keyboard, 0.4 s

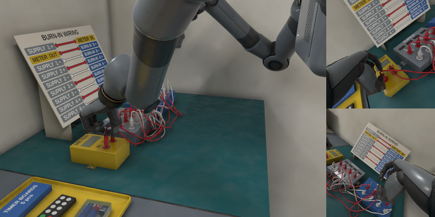R 17 163 1073, -13 98 -15, -99 -11 11, 7, tips 18 30 108, 25 63 109, 6 44 75, -13 40 67. L -157 336 701, 7 99 15, 90 0 -45, 5, tips 17 -32 107, 25 -61 109, 6 -44 75, -13 -40 66. Base. Camera 424, 0 35 94, 100 0 0

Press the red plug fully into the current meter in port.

L> r1 w1 x5 thumb 0 2 0 index 0 1 0 middle 0 0 1 ring 0 0 1
